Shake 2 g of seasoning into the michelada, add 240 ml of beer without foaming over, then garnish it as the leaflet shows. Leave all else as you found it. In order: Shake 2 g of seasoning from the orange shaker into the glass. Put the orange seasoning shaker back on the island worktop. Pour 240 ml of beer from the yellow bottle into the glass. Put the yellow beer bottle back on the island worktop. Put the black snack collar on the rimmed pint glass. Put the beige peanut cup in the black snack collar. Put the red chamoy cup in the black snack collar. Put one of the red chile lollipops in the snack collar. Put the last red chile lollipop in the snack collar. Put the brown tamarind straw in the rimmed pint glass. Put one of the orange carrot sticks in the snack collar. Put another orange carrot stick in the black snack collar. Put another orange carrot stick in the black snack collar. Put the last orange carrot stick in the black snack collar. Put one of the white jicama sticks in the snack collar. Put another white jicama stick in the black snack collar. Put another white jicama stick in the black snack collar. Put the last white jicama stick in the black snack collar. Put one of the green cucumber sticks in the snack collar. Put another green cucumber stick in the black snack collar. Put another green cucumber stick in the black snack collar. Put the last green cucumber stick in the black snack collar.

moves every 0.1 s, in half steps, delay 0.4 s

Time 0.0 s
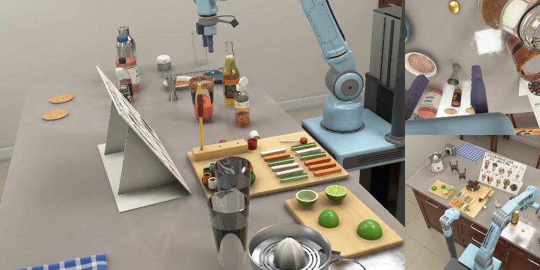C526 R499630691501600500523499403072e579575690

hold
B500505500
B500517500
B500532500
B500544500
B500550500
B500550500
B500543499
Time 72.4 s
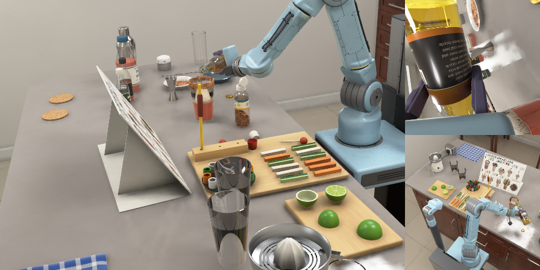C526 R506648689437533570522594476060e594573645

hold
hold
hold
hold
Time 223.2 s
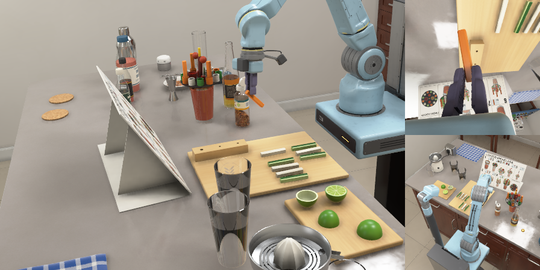C526 R522633604487597478553488416011e588545651

R464460597484494526500
R472462602486494525500
R476466602488494524500
R478472601490492523500
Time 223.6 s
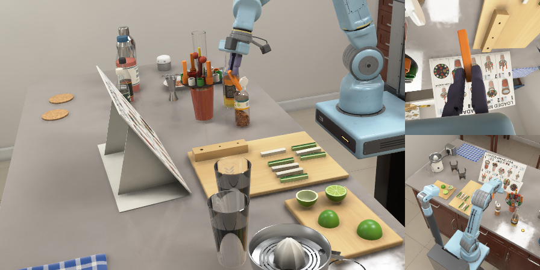C526 R512624623468588466559490420011e596542661

R477480604489492526500
R477490600487492527500
R483508576490494523500
R489520544493494517500
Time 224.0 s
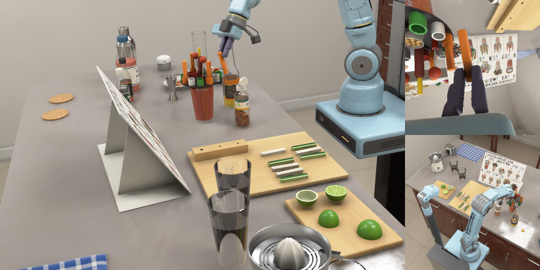C526 R507617645455578456565495424011e601540669

R494516519497496511500
hold
hold
hold
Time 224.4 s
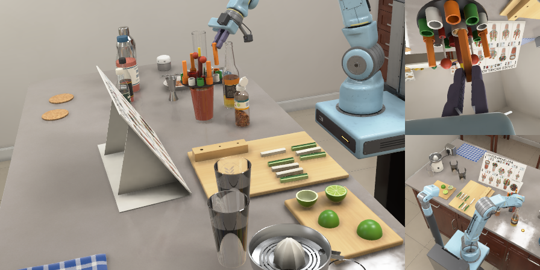C526 R503619659446566448569499427011e600541677

R500500500
hold
R500504500499500498500
R502512499498500496500
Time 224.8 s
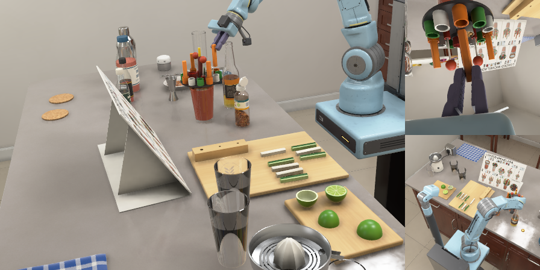C526 R503619659445566448569500427011e599542678

R503518501
R501522502
R500524500
R500526500
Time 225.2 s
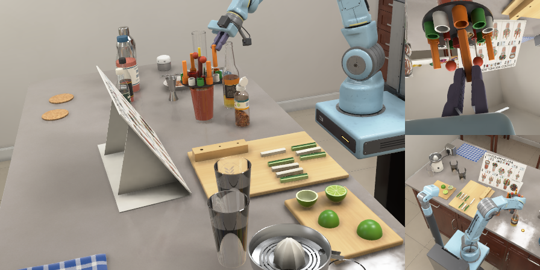C526 R504620659446566448569498427011e598542678

R502518499
R500508500
hold
hold
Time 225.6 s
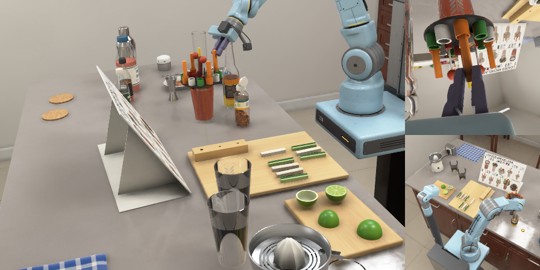C526 R504625659446566448569498427011e596543680

hold
R500500500500500500510
R502500499500500500506
hold
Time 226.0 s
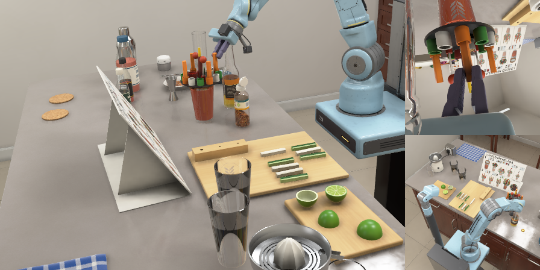C526 R504626659446566448569498427011e595543681

hold
hold
R501500497
hold
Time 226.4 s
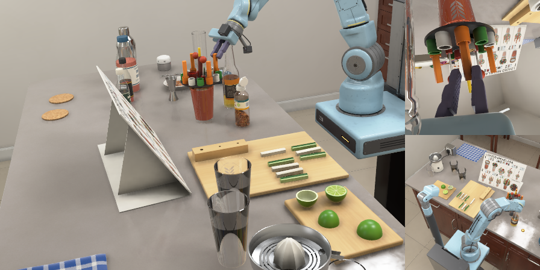C526 R504626659446566448569498427017e595543681

hold
hold
R500486500
R502470499
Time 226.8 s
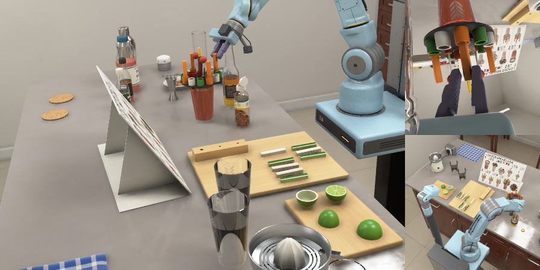C526 R504626659446566448569498427017e596543680

R506462490502502495500
R511464478506502490500
R519478459510504484500
R529494438513506477500
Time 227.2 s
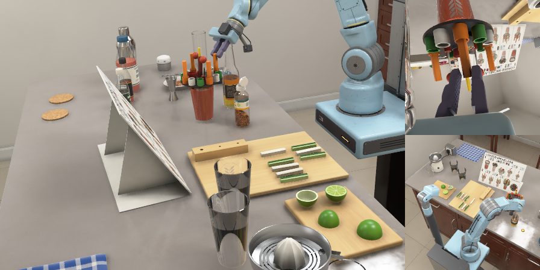C526 R504623659446566448569498427017e597542679

R532518423516506474500
R533538416517508471500
R529548417516508469500
R528550418518508468500
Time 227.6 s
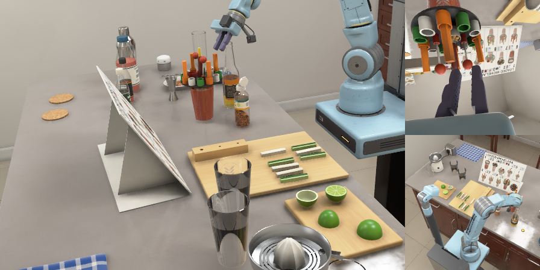C526 R509619648455577455566495425017e602540671

R531550416519508468500
R536548412521510467500
R545546414520512465500
R557544419521512462500
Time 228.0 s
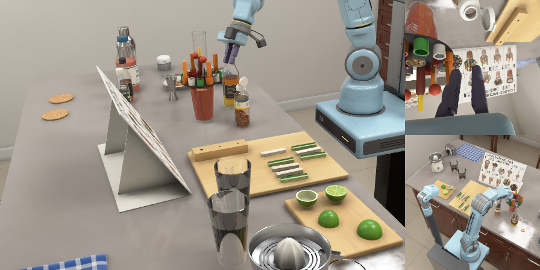C526 R515628633470589467560491421017e598541665

R566542423521510462500e455520456
R568542422522510464500
R566540423520510465500
R564538420519510463500
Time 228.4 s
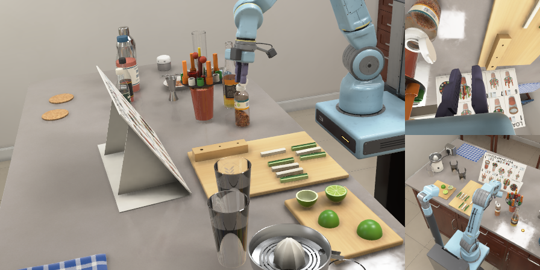C526 R524637615493598483551489415017e589544655

R563538418520510465500
R561538417518510466500
R561536417518508466500
R556536417518508466500
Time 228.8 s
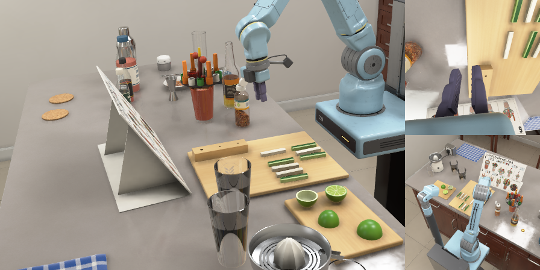C526 R539646598518598498541490410017e579550644

R553540419518510466500
R550546422518510466500
R539548444517508471500
R521546471511506478500
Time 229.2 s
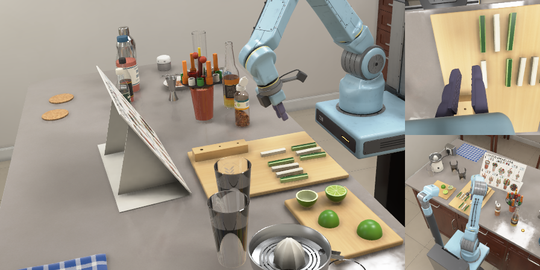C526 R553655578546588511532495405017e569561628

R507530492505504488500
hold
R500500500499500498500
hold
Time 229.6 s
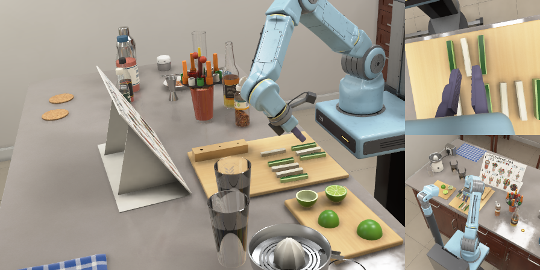C526 R559664567562576517526500403017e561576615

hold
R499512507500498500500
R497526515
R494536514500498500500
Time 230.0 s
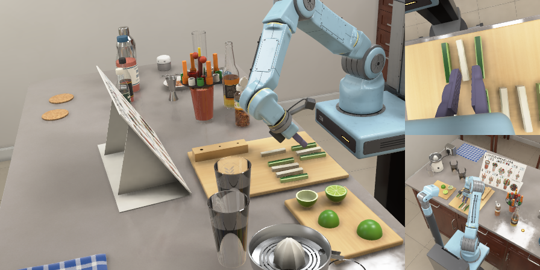C526 R559665567563576517526500403017e560578615

R495536507501498502492
R497526504
R497512504500500500500
R498504505500500500495
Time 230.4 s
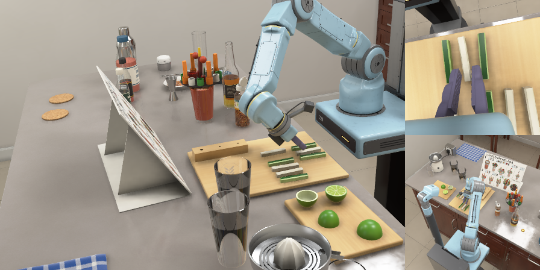C526 R558670570563576517527500404017e558580614

hold
hold
R497482504499502503500
R493460508499502507500
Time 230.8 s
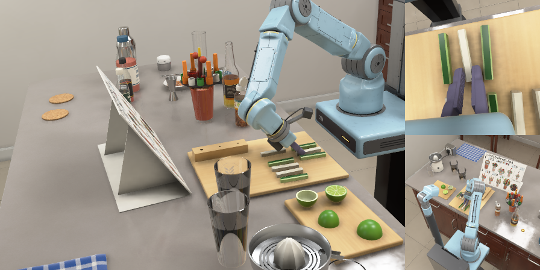C526 R558672570563576518527500404011e557581614

R480440526499506521500
R463436546500510536500
R449438562500512543500
R442446570501512545500
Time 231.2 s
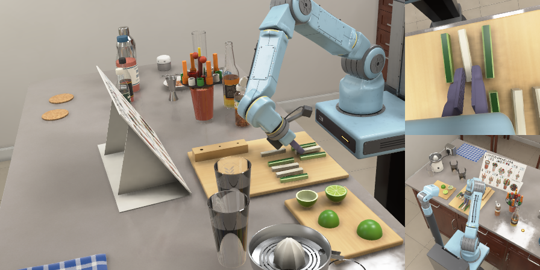C526 R557668571561577517527500404011e559578616

R439452574501512542500
R438450577501512542500
R438448577501512545500
R439450574501512545500
